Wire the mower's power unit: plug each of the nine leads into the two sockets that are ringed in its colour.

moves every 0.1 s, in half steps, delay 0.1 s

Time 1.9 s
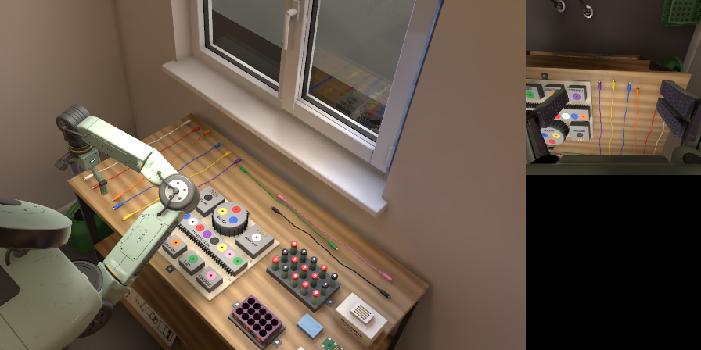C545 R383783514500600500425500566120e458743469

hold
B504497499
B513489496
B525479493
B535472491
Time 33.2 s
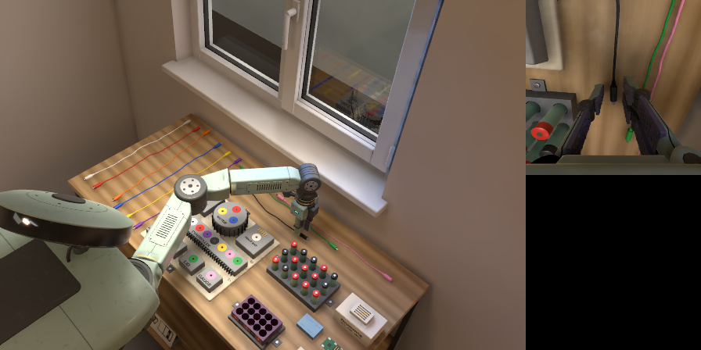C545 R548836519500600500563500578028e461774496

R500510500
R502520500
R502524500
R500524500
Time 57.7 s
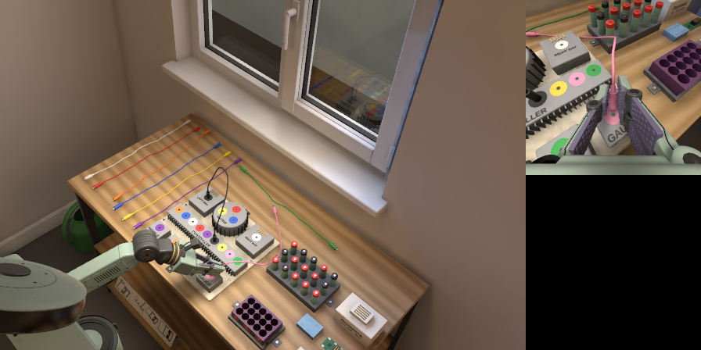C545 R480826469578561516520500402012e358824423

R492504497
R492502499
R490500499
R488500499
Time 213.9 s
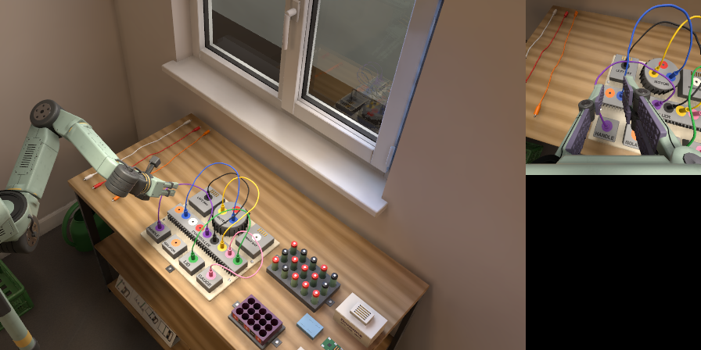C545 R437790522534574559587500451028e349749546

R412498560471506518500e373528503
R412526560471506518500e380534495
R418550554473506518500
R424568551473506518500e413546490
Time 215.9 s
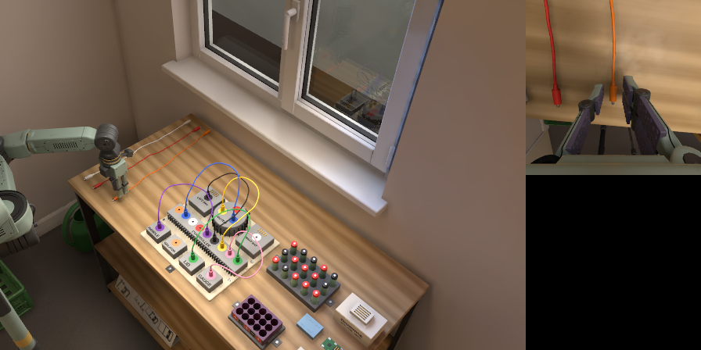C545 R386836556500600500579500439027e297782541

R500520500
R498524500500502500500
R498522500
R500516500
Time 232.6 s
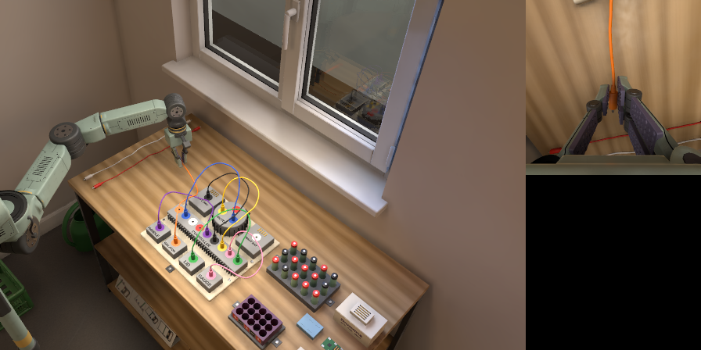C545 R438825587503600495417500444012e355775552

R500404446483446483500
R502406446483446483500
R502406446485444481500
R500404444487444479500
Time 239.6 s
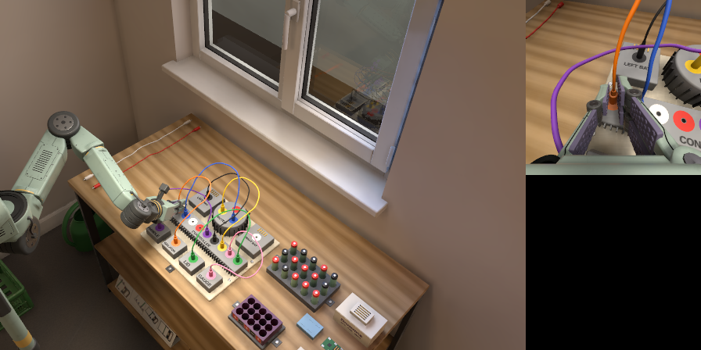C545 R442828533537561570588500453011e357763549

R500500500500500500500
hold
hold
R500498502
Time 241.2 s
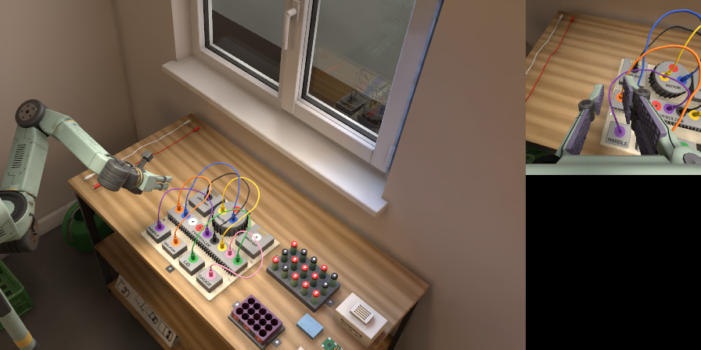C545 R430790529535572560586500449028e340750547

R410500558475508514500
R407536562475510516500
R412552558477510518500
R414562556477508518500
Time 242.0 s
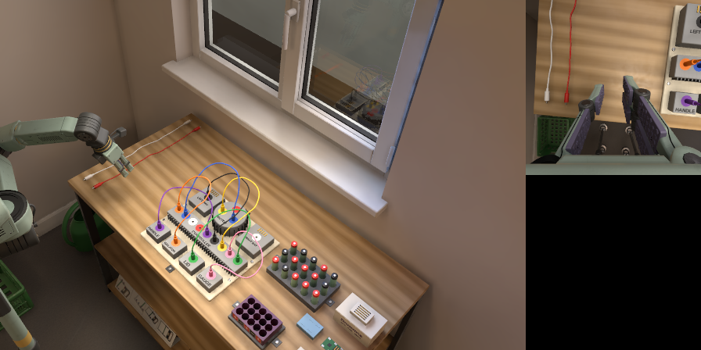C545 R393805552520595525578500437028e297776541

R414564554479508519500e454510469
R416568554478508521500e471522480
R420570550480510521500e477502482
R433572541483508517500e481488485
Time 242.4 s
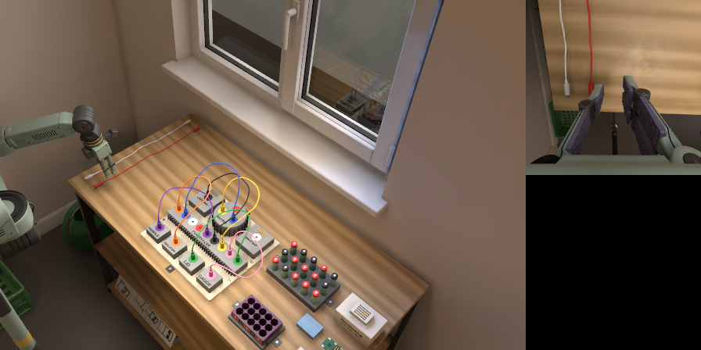C545 R373822565506600506573500432028e285780533

R448568532489504513500
R471560518493502508500
R489546507
R498524502
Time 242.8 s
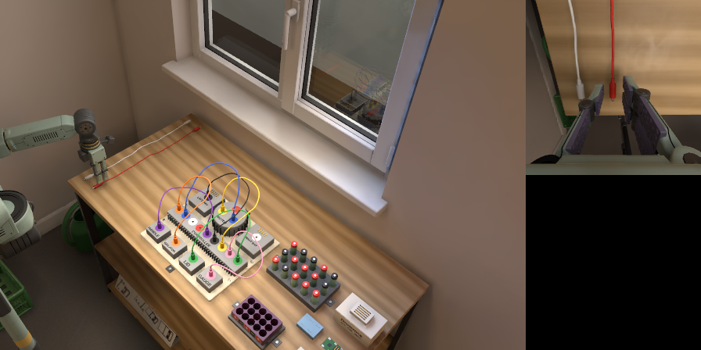C545 R365834570500600499571499430027e284781532

hold
hold
R500510498500500500494
R500522496
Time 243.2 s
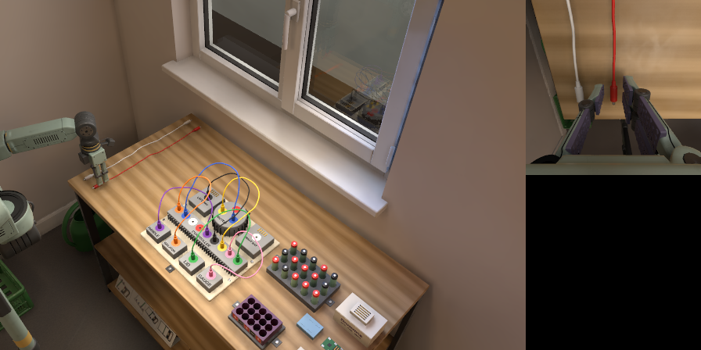C545 R365836570500600500571500430027e283782532

R500526498
R500522500
R500514500
R498510500
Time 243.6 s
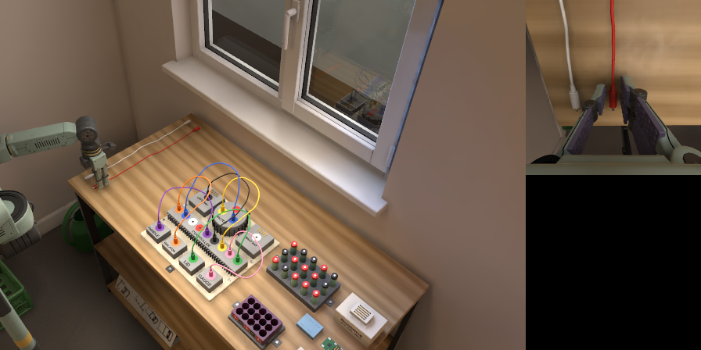C545 R365841569500600500571500430022e283784532

R498506500
R500502500
hold
hold
R500500500500498500488
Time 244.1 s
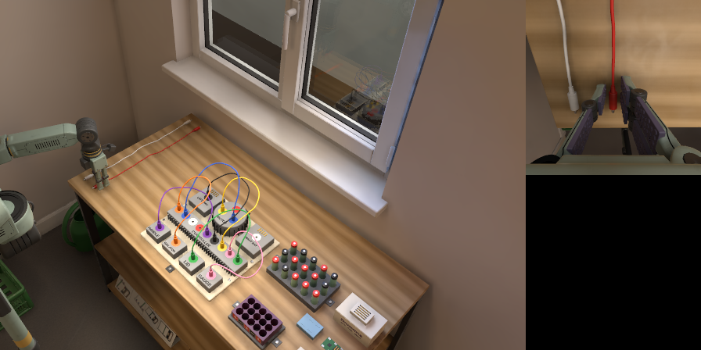C545 R365842569500600500571500430022e283785532

hold
hold
hold
hold
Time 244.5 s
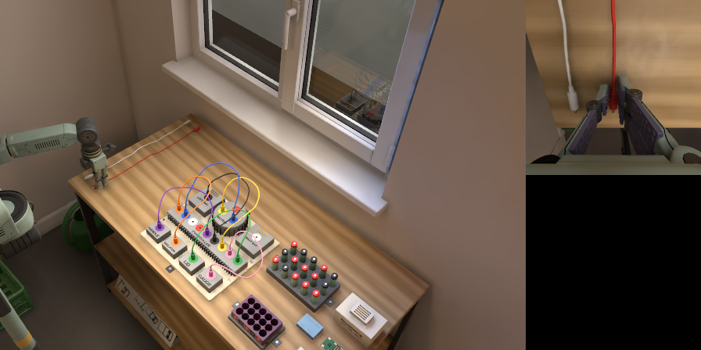C545 R365842569500600500572500431012e283785532

hold
R510470501502502500500
R524438502504502498500
R547422493506504494500
R565422485509506491500
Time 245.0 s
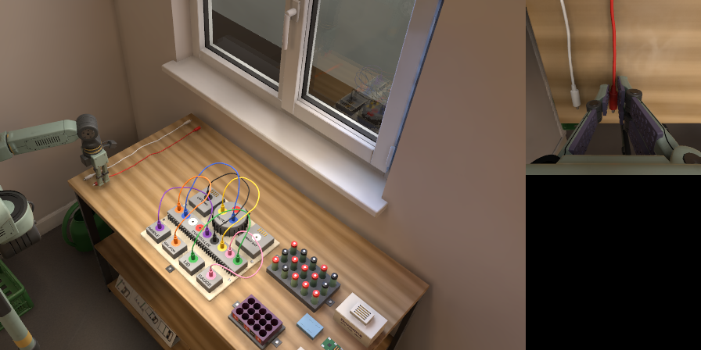C545 R367835570501600501572500430012e284782533

R582424476511508489500
R588432470511510487500
R590436468513510485500
R591436466513510483500
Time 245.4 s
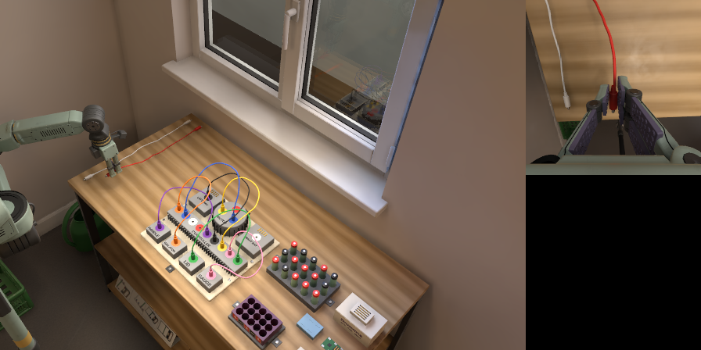C545 R386817564510599510567500426012e294773539

R590436468511510485500e550480526
R590436468511510485500
R590436468511508483500
R590436468511508483500
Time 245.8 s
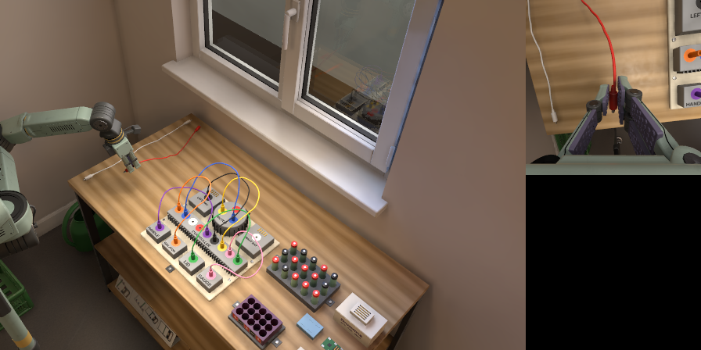C545 R403805558520596516562500422012e303769543

R590438470511510483500
R590440468511510483500
R595448467511510483500
R599458467511510483500
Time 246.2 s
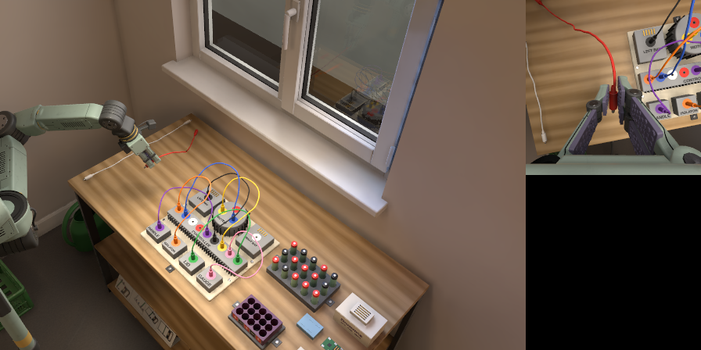C545 R423792551533592523557500418012e316762547

R603472465511510483500
R607484463511510483500
R607494463509510481500
R609500464509508481500e580506506
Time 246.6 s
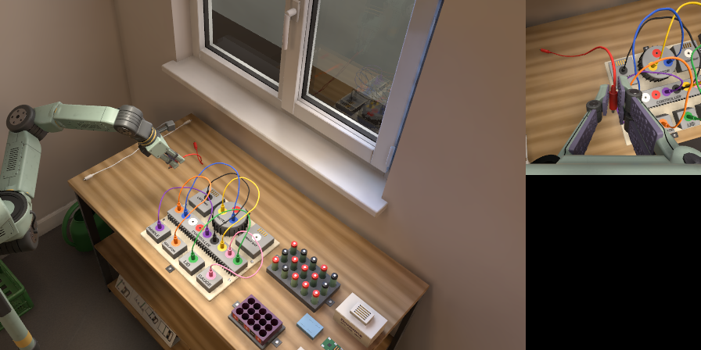C545 R448785543547584527550500413012e336757549

R609502464509508481500
R605506463509510483500
R603522465509512481500
R592542470510510477500
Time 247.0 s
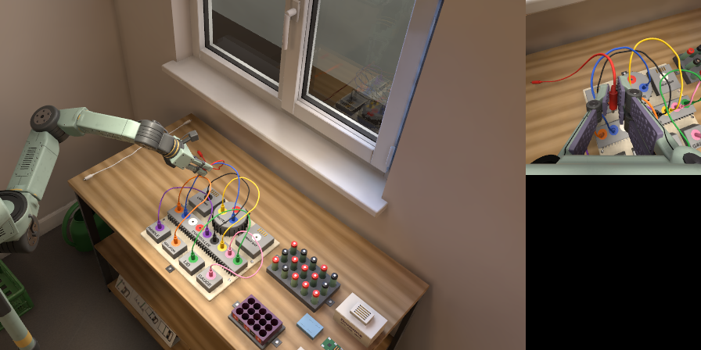C545 R468785536558576529545500410012e350758549

R570572479510510477500
R545596485509510481500
R530614494507508486500
R526610502503504492500
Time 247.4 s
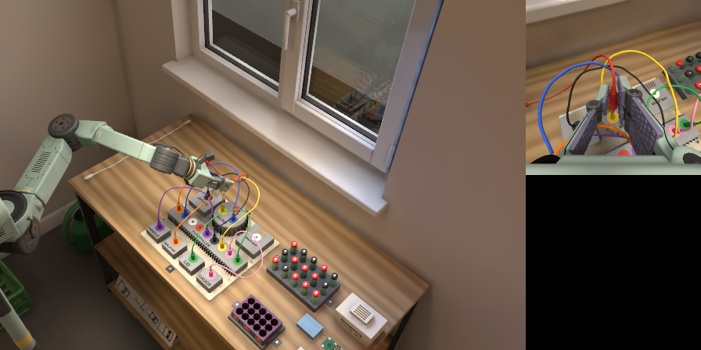C545 R485801530572564529537500407012e359772550

R539590513500502496500
R553560522
R549532521
R535514517
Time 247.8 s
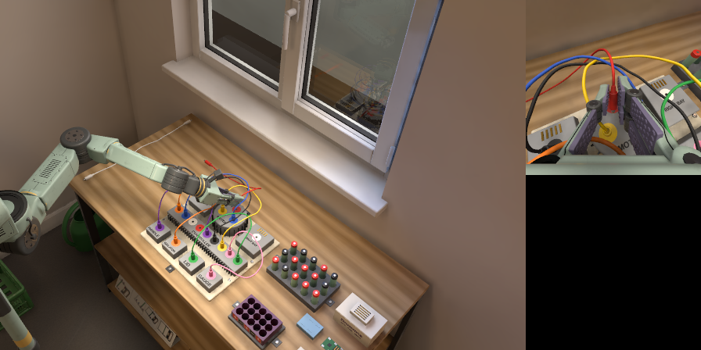C545 R493817532574562528536500407012e364780550

R519504509
hold
R500500502
hold
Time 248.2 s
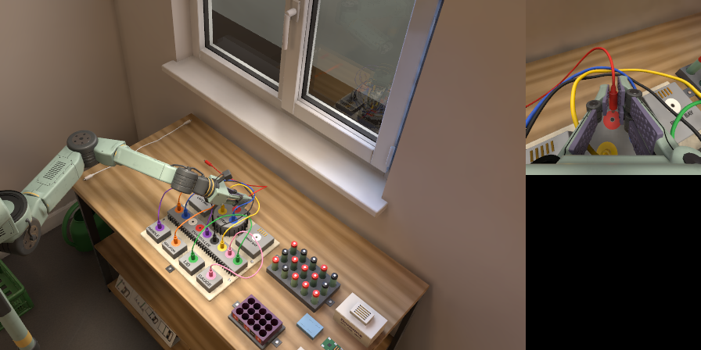C545 R498819534573562528536500407012e368782549

hold
hold
R496508498
R492516497
R492518497
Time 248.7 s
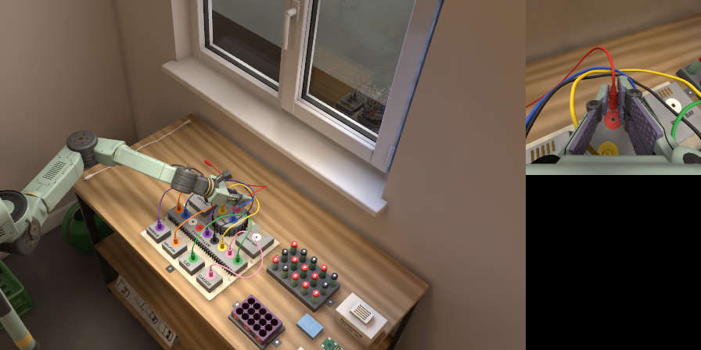C545 R497820534573562528536500407012e367783549

R494512498
R494506498
R492506497
R492506497
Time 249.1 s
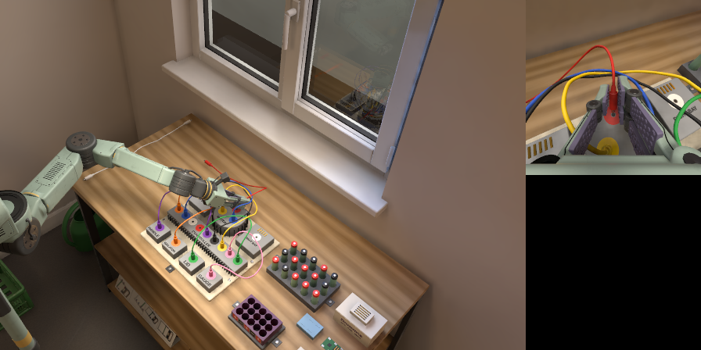C545 R496821534574561528536500407012e367783549

R492504497
R488502495
R484500495
R484502495
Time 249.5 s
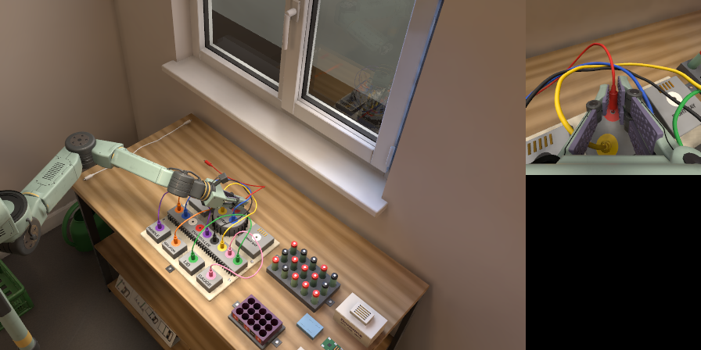C545 R495821533574561528536500407012e366784550

R484504495e492492503
R484506495e494492502
R486506497
hold
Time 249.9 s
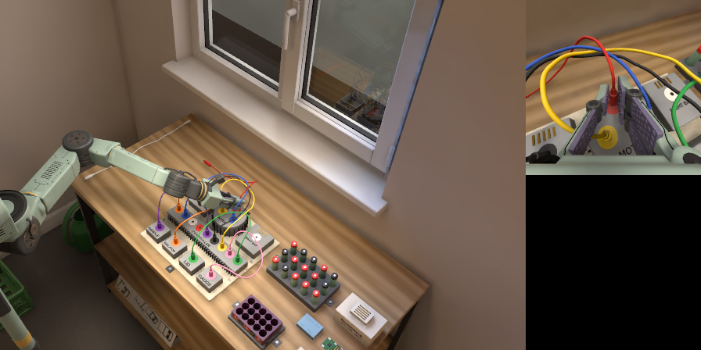C545 R492821532574561528536500407012e363783550

hold
R496508500
hold
hold
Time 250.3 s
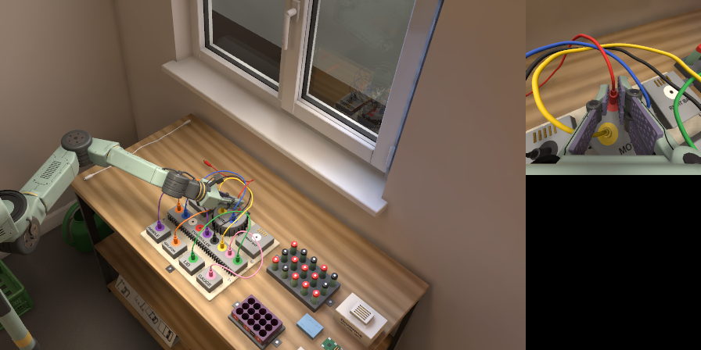C545 R492821532574561528536500407012e363783550

hold
hold
R500508500500500502494
R500508500500500502494
R500512502500500502494
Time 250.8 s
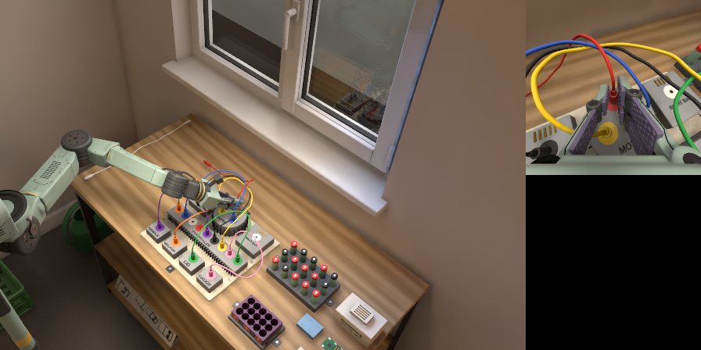C545 R491821532574561528536500407012e363783550

R500516502
R500518502
R500522502
R500526502
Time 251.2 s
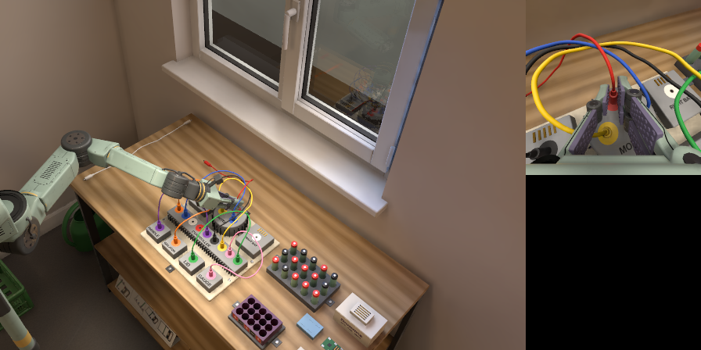C545 R491821532574560528535500406011e363783550

R500528502
hold
R500518502
R500510500
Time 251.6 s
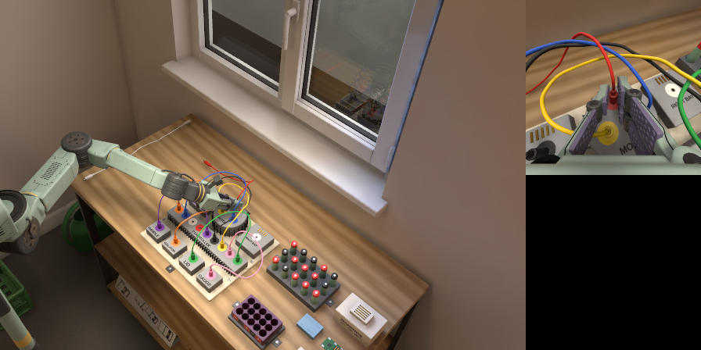C545 R491822532575560528535500406011e363785550

R500502500
R500500500
hold
hold
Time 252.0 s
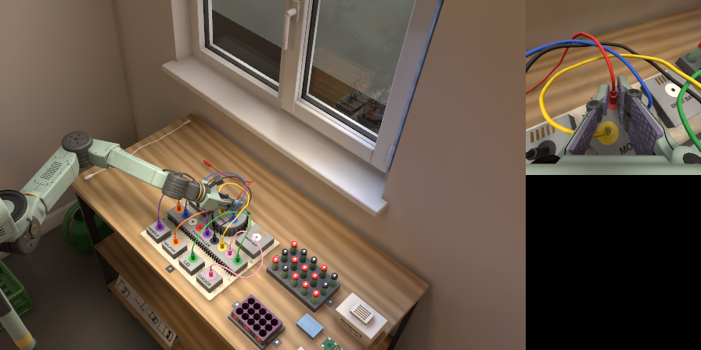C545 R492822532574561528536500407011e363784550

hold
R500500500500500500511
hold
hold
hold
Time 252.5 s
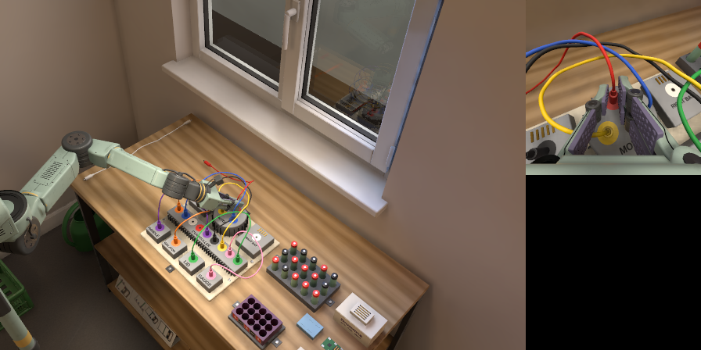C545 R491822532574561528535500407017e363784550

hold
hold
hold
R482478495500500500505
R463452489
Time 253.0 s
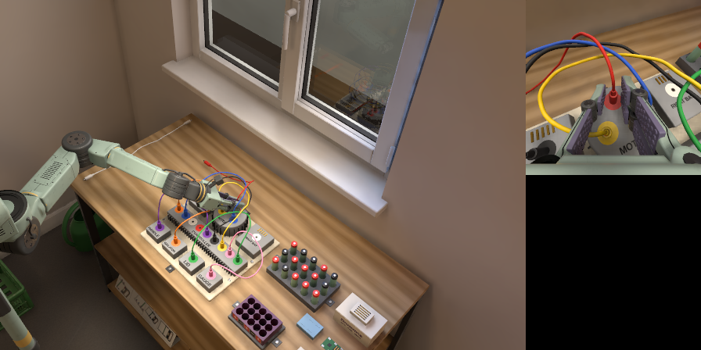C545 R490821532574561528535500406023e362783551

R455426489500504502500e464452505
R461412491498506504500e462438503
R472398498498508506500e470430498
R482390505498510506500
